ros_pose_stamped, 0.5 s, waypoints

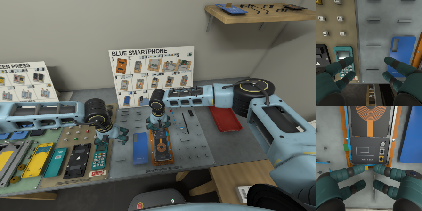R 458 -55 20, 0 0 -100, -2 100 0, 13, tips 19 -15 110, 19 15 110, -19 15 109, -19 -15 109. L 380 157 75, 0 0 -100, -1 -100 0, 60, tips 19 38 120, 19 -38 120, -19 -38 120, -19 38 120. Base. Head -8 50. Camera 130 -10 600, 64 -8 -77, -13 -99 0
right_pose: {position: {x: 0.4580, y: -0.0546, z: 0.0201}, orientation: {x: 0.012, y: -1.000, z: 0.002, w: 0.000}}
right_gripper: {position: 0.0135}
right_thumb: {thumb_x: 0.0186, thumb_y: -0.0150, thumb_z: 0.1095}
right_index: {index_x: 0.0186, index_y: 0.0147, index_z: 0.1096}
right_middle: {middle_x: -0.0186, middle_y: 0.0146, middle_z: 0.1091}
right_ring: {ring_x: -0.0186, ring_y: -0.0145, ring_z: 0.1094}
left_pose: {position: {x: 0.3799, y: 0.1567, z: 0.0750}, orientation: {x: 1.000, y: -0.007, z: 0.000, w: 0.000}}
left_gripper: {position: 0.0601}
left_thumb: {thumb_x: 0.0186, thumb_y: 0.0380, thumb_z: 0.1204}
left_index: {index_x: 0.0186, index_y: -0.0383, index_z: 0.1201}
left_middle: {middle_x: -0.0186, middle_y: -0.0384, middle_z: 0.1201}
left_ring: {ring_x: -0.0186, ring_y: 0.0381, ring_z: 0.1201}
base: {forward: 0.0000, left: 0.0000, turn_left: 0.000}
head: {pan: -0.131, tilt: 0.872}

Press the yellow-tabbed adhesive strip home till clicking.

right_pose: {position: {x: 0.4578, y: -0.0544, z: 0.0155}, orientation: {x: -0.003, y: -1.000, z: 0.003, w: 0.001}}
right_gripper: {position: 0.0134}
right_thumb: {thumb_x: 0.0186, thumb_y: -0.0149, thumb_z: 0.1094}
right_index: {index_x: 0.0186, index_y: 0.0142, index_z: 0.1094}
right_middle: {middle_x: -0.0186, middle_y: 0.0138, middle_z: 0.1085}
right_ring: {ring_x: -0.0186, ring_y: -0.0148, ring_z: 0.1095}
left_pose: {position: {x: 0.3801, y: 0.1567, z: 0.0745}, orientation: {x: 1.000, y: -0.008, z: 0.000, w: -0.002}}
left_gripper: {position: 0.0592}
left_thumb: {thumb_x: 0.0186, thumb_y: 0.0376, thumb_z: 0.1199}
left_index: {index_x: 0.0186, index_y: -0.0384, index_z: 0.1202}
left_middle: {middle_x: -0.0186, middle_y: -0.0384, middle_z: 0.1202}
left_ring: {ring_x: -0.0186, ring_y: 0.0385, ring_z: 0.1199}
base: {forward: 0.0001, left: 0.0000, turn_left: 0.000}
